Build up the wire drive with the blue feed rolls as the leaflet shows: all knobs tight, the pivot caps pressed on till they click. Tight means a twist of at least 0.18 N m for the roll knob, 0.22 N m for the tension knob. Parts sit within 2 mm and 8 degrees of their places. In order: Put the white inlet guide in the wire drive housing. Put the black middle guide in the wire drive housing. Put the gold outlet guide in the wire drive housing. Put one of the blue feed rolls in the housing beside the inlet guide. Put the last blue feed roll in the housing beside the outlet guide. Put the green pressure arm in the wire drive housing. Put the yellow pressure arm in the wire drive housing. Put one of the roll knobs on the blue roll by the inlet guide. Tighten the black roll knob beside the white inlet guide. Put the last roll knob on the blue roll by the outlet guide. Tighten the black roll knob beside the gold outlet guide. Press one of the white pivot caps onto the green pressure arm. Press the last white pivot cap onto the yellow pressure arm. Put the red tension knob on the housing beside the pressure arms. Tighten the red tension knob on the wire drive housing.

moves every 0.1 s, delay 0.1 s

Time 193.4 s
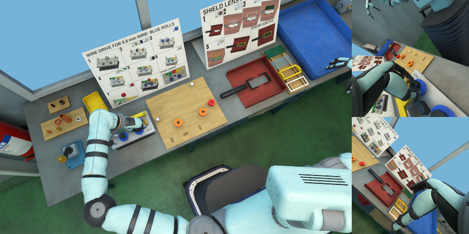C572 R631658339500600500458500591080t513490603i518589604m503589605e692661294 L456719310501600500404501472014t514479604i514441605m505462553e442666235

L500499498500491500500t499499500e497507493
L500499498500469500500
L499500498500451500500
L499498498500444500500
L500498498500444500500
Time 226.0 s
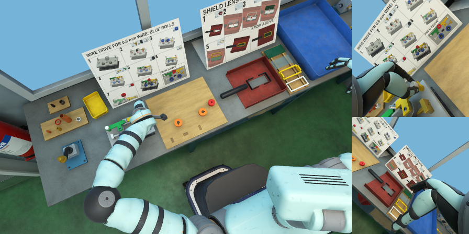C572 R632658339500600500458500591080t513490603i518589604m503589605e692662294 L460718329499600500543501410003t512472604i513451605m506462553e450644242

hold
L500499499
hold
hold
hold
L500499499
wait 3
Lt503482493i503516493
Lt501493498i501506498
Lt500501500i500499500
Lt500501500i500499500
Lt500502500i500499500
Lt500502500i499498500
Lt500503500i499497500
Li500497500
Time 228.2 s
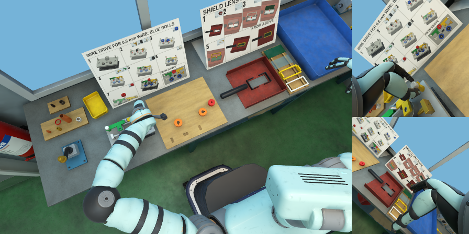C572 R632658339500600500458500591080t513490603i518589604m503589605e692662294 L460717329499600500543500410010t513477605i513445606m506463558e450644242

L514474502499497499500m499500502
L529473506500495500500m500500502
L543482510500492500500m500501503
L553493513500490500500t500502500i500498500m500500502
L557498515500489500500t500507500i500493500e537483542
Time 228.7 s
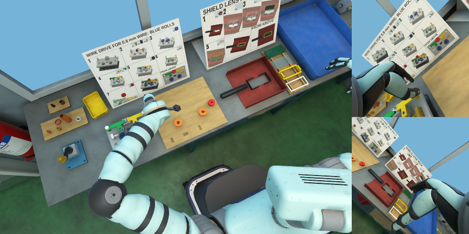C572 R632657339500600500458500591080t513490603i518589604m503589605e692662294 L475707333500600500551500414010t513477605i513445606m505464562e456637246

L558498514500489500500t500509500i500491500
L557498513500489500500
L557498513500489500500
L557498513501490500500
L556499513501490500500
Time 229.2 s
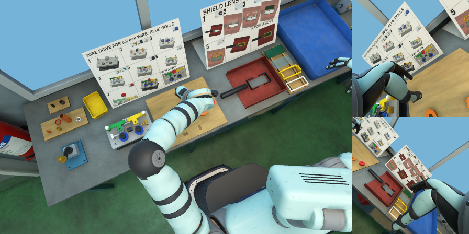C572 R632658339500600500458500591080t513490603i518589604m503589605e692661294 L507707341500600499568500427023t513485605i513436606m505463562e479629268

L556500513500489500500
L555502513500490499500
L547512511501491499500
L537525508501493500500
L522535504501496500500
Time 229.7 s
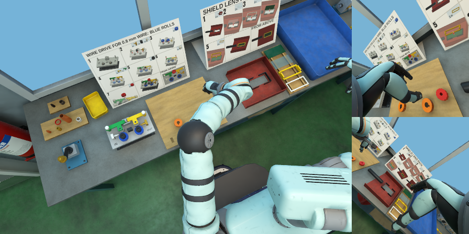C572 R632658339500600500458500591080t513490603i518589604m503589605e692661294 L535711348500600499581500441023t513486605i513435606m505463562e508633282

L509539501
L502533499
L500524499
L500513498
L500504498
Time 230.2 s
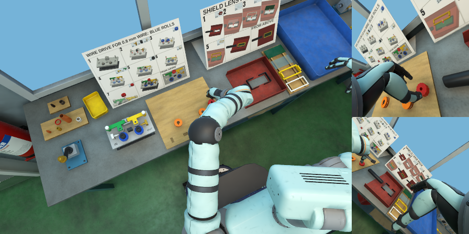C572 R632658339500600500458500591080t513490603i518589604m503589605e692661294 L540729350500600500582500443023t513486605i513435606m505463562e516645288

hold
L499498499
hold
hold
L498498498
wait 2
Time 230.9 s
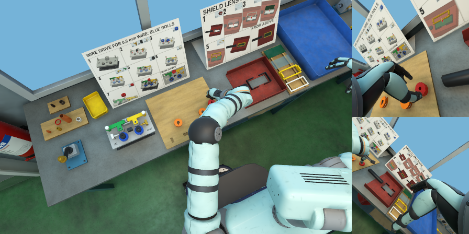C572 R632658339500600500458500591080t513490603i518589604m503589605e692661294 L540729350500600500582500443023t513486605i513435606m505463562e516645288

L499499499
hold
hold
L499507498
L500516497
L500518497
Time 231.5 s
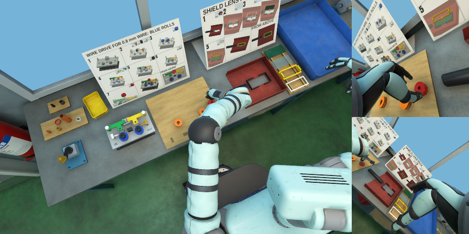C572 R632658339500600500458500591080t513490603i518589604m503589605e692661294 L539732349500600500582500443023t513486605i513435606m505463562e516646288

L500515498500499500500
L499509498
L499502498500500500500
hold
L500498499t500496500i500504500
Lt500494500i500506500
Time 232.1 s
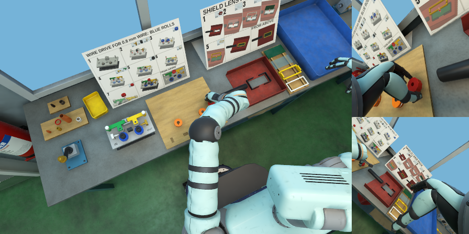C572 R632658339500600500458500591080t513490603i518589604m503589605e692661294 L539738349500600500582500443023t513486605i513435606m505463562e517651290

Li500506500
Lt500498500
Lt500494499i500507499m500500499
Lt501488497i501513496m500500497
Lt501483496i502517495
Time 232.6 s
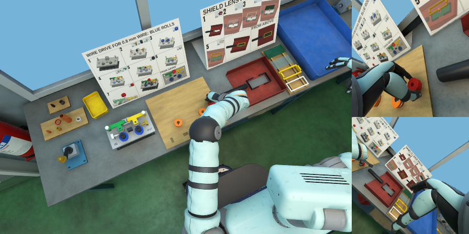C572 R632658339500600500458500591080t513490603i518589604m503589605e692661294 L540738349500600500582500443018t513482605i513439606m505463562e517651290

Lm500500497
Lt501483496i502516496m500500497
hold
Lm500500497
L499496498
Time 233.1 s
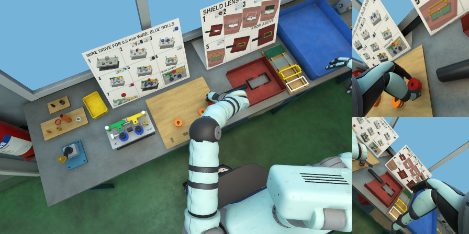C572 R632658339500600500458500591080t513490603i518589604m503589605e692661294 L540738349500600500582500443016t513481605i512441605m505463557e517651290

L499487498
L500476499m500500498
L500465499
L498459498
L494457497500499500500m500499498e496474489
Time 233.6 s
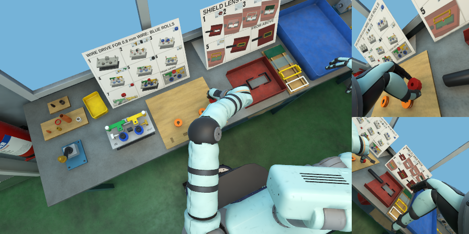C572 R632658339500600500458500591080t513490603i518589604m503589605e692661294 L540726349500600500582500443016t513481605i512441605m505463554e516645288

L488457495500497500500
L476462491500493500500
L463470488499490500500
L453482486499487500500
L448492484500485500500
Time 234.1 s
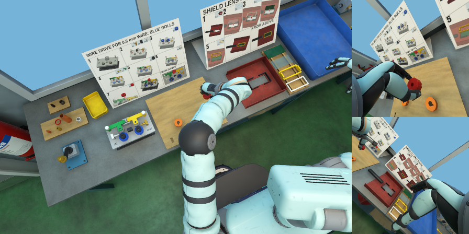C572 R632658339500600500458500591080t513490603i518589604m503589605e692661294 L527707345501600500588500453016t513481605i512441605m505462553e509631280

L445497483500484500500
L444499482499484501500t500483495
L444499482499484501500
L445499482500484501500
L445500482500484500500
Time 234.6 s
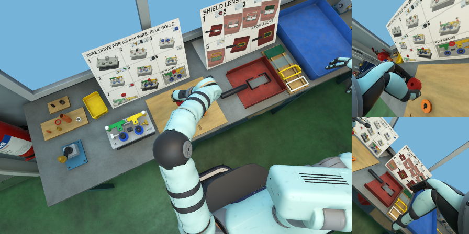C572 R632658339500600500458500591080t513490603i518589604m503589605e692661294 L498706337501600500598499480016t513480604i512441605m505462553e494626273

L444500482499485500500
L444499482499485501500
L445499482500484501500
L446499482500484501500e474510489
L446500482500485501500e471514488
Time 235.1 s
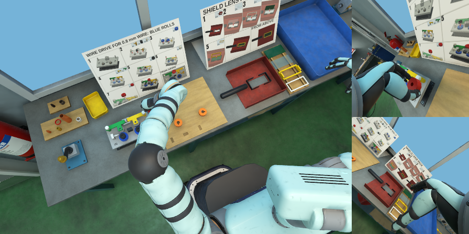C572 R632658339500600500458500591080t513490603i518589604m503589605e692661294 L468707328501600500600499510016t512480604i512441605m505462553e480626266

L446500483500485500500e471517488
L449501484500486500500e475517490
L462507487500490501500e483515495
L477512491500494501500t500484496i503517495
L490508495500497501500
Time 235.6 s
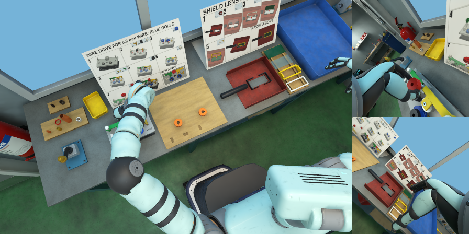C572 R631657339500600500458500591080t513490603i518589604m503589605e692662294 L443709320501600500594499533016t512480604i512441605m505462553e466633259

L498502498
hold
hold
hold
hold
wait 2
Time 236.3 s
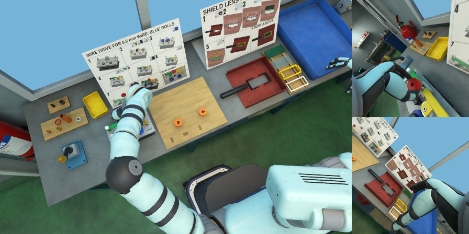C572 R632658339500600500458500591080t513490603i518589604m503589605e692662294 L441711320500600500594500534016t511480604i513441605m505462553e465635259

hold
L501499500
L501500501
L500502501
L500504500
L500505499
L500504498
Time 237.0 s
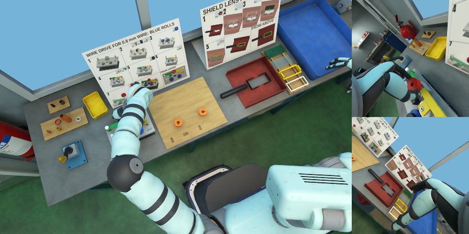C572 R632658339500600500458500591080t513490603i518589604m503589605e692662294 L442713320500600500594500535016t511480604i513441605m505462553e466636261

L500504498
L500504498
L500502499
L500500499
Lt502484496
